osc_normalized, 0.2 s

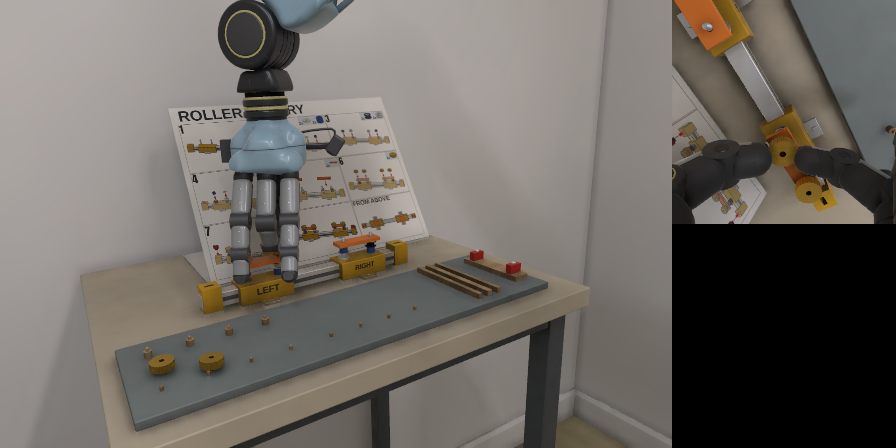R 823 -370 72, 0 1 -100, -14 99 1, 17, tips 0 -22 158, 30 103 173, 0 18 160, -30 95 176. Camera 618 261 272, 18 -95 -26, -98 -17 -5

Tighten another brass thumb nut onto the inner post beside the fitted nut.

[0.006, 0.000, 0.000, -0.010, 0.010, -0.532, 0.97, 0.000, 0.000, 0.000, 0.000, 0.000, 0.000, 0.000, 0.000, 0.000, 0.000, 0.000, 0.000]
